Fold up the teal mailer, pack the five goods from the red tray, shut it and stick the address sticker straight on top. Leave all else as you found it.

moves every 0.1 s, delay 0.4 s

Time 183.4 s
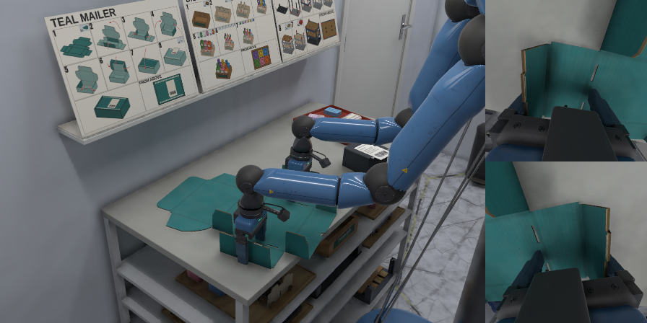C529 R545713576496600495547506588094e626649574 L507713504503600506547494588094e581644479

R496498493 L503499505
R497495496498500501500 L501496503
R498491497497500502500 L501492503503500499500
R499488497495500503500 L502488503505500498500
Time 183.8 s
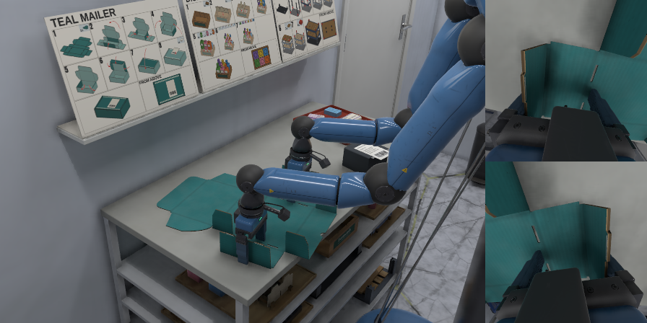C529 R545713575497600495547505588094e626649574 L507713505503600505547494588094e581644480

R498485497491500505500 L503485503508500495500
R498481496488500506500 L503481504512500494500
R497479495487500507500 L503479506514500493500
R496478494486500508500 L503479507514501492500
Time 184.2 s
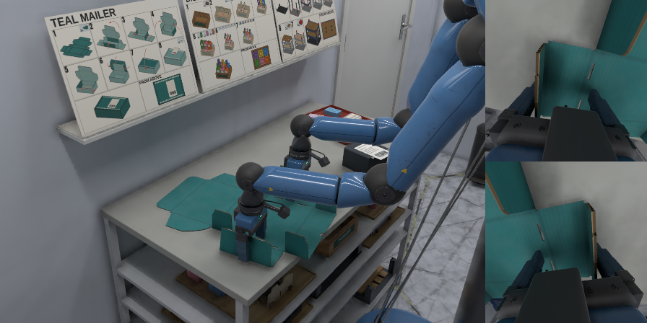C529 R544710574496600493547508588094e626649574 L507711505503600507547492588094e582644479

R495478492485500508500 L504480508515501492500
R496480492487500507500 L505481507514500493500
R502484502494500503500 L500484498506500496500
R508486514503500498500 L493486487497500501500
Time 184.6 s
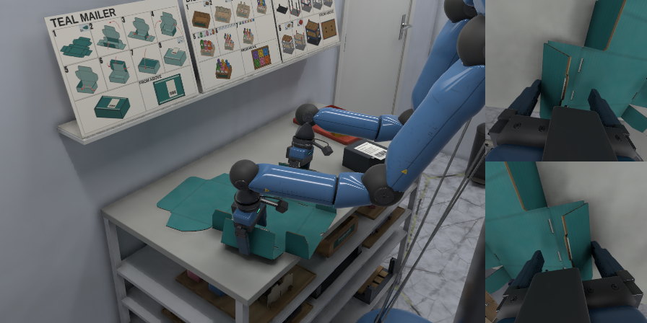C529 R543703573487596476545527585094e629649575 L508702506512596524545473585094e580644477

R507477514508500496500 L493477487491500505500
R504468506511498496500 L498469491490500506500
R499476493511487500500 L509477494493499507500
R495489481509477504500 L518490495497499509500
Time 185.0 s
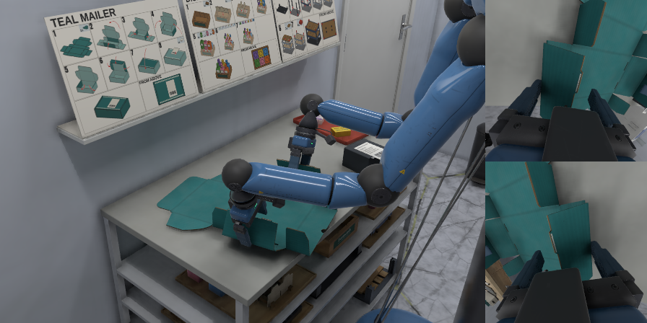C529 R544695573481592465543539581094e632650576 L508695506519592535543460581094e576642475

R493494477508472506500 L522496495499499510500
R492496476508471507494 L522497495499498510460
R491499476507471506500 L523498496499498509460
R490501477506470505500 L523499497498499509460
